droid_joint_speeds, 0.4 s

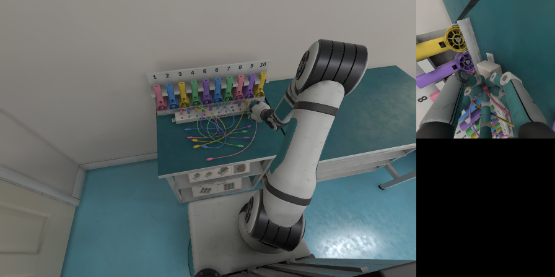R joints 29 37 121 -48 -42 -89, 649 -183 49, 84 10 -53, -27 93 -26, 13, tips 0 -17 145, 12 -3 143, 8 11 143, -8 11 143, -13 -4 143. Torso joints 622. Base. Head -10 56. Camera 12 173 756, 55 -10 -83, -17 -99 0

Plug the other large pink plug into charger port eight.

[0.00, 0.00, 0.00, 0.00, 0.00, 0.00, 1.00, 0.000, 0.003, -0.002, -0.003, 0.000, -0.001, -0.001, -0.001, -0.003, 0.002, -0.002, -0.002, 0.002, 0.000, -0.001, 0.000, 0.000, 0.000, 0.000, 0.00, 0.00]
